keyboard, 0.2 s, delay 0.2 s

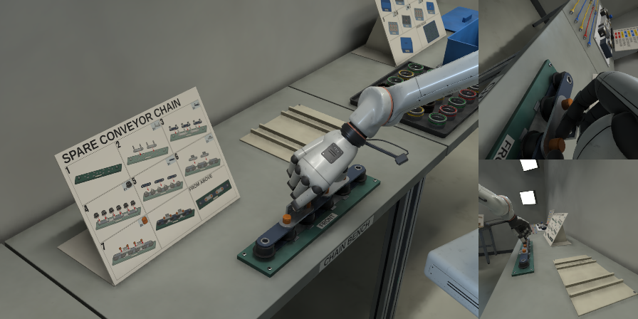R 179 908 1228, -31 92 26, -68 -2 -74, 8, tips 24 45 155, 25 84 157, 9 65 89, -14 61 79, -32 60 72. Base. Camera 968, 2 54 84, 100 -3 0

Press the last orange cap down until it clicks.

> z3 thumb 0 3 0 index 0 2 0 middle 0 -1 8 ring 1 -1 2 little 2 -4 4
